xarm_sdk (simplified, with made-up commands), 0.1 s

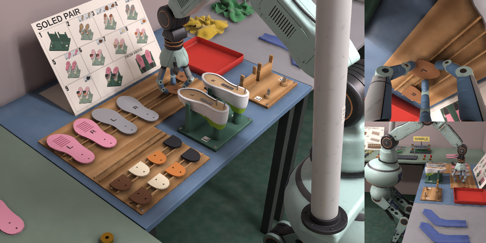R 551 -80 24, 0 0 -100, 96 28 0, 47, tips 0 -32 146, 27 16 146, -28 16 146. Base. Camera -301 861 849, 52 -60 -61, -75 -66 1
arm.set_servo_cartesian([551.5, -79.9, 23.5, -179.9, 0.1, 106.4])
arm.set_gripper_position(283)
arm.move_thumb(0.0, -31.7, 146.4)
arm.move_index(27.5, 15.7, 146.4)
arm.move_middle(-27.5, 15.9, 146.4)
base.move(0.0, 0.0, 0.0)

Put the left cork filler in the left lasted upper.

arm.set_servo_cartesian([551.5, -80.0, 23.1, -180.0, 0.1, 106.4])
arm.set_gripper_position(176)
arm.move_thumb(0.0, -20.7, 146.3)
arm.move_index(17.4, 9.7, 146.4)
arm.move_middle(-17.5, 9.9, 146.4)
base.move(-0.2, -0.1, 0.0)
